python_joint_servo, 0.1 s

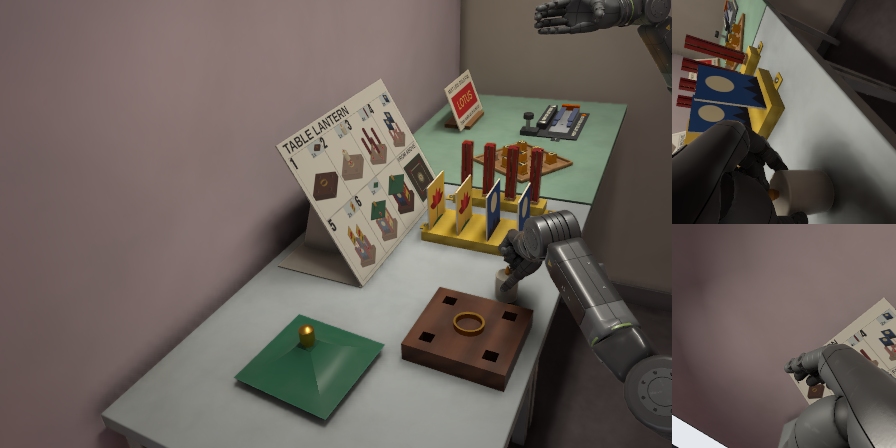R joints 39 55 7 114 -83 54 -101, 442 -252 492, 16 99 3, 99 -17 3, 96, tips 15 -12 123, 21 106 124, 4 106 125, -13 107 122, -28 104 102. L joints 37 33 -46 110 55 -63 -48, 463 67 47, 48 0 -88, 0 100 0, 24, tips 15 -19 124, 14 -72 125, 7 -44 69, -10 -40 62, -21 -40 55. Torso joints 381. Base. Camera 288 1020 725, 44 -75 -49, -88 -46 -9
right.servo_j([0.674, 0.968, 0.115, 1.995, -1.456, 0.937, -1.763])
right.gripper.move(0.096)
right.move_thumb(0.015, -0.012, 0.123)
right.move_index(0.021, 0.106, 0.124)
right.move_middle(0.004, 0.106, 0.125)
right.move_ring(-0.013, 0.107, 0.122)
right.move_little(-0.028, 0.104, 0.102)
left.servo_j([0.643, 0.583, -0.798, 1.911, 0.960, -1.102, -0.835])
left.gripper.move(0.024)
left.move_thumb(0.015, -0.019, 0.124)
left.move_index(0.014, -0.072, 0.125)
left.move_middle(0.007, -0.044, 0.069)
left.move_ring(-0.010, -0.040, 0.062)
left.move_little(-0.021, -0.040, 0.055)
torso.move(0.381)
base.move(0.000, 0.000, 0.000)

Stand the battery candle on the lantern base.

left.servo_j([0.654, 0.585, -0.794, 1.922, 0.967, -1.116, -0.825])
left.gripper.move(0.009)
left.move_thumb(0.016, -0.040, 0.120)
left.move_index(0.017, -0.052, 0.120)
left.move_middle(0.007, -0.044, 0.066)
left.move_ring(-0.010, -0.040, 0.059)
left.move_little(-0.020, -0.040, 0.054)
